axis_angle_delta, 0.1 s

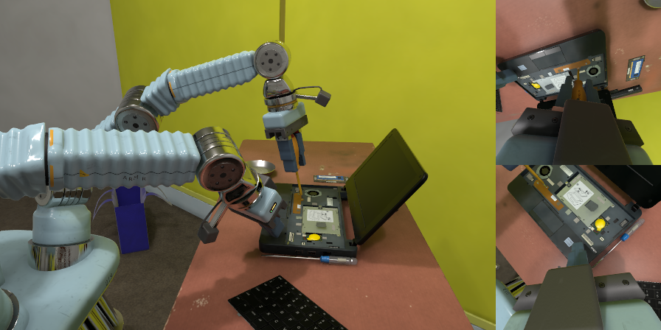R 637 -53 40, 36 50 -79, 81 -58 1, 0. L 669 113 103, 22 -3 -97, 48 88 8, 25. Camera 666 -682 415, -11 92 -37, 99 12 -1

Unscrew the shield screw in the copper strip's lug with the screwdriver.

right position: 0.0 0.0 -0.3; rotation: -0.36 0.83 0.41 0.2; gripper: 0.0
left position: 0.0 0.0 0.0; rotation: -0.29 0.07 0.95 2.1; gripper: 0.0
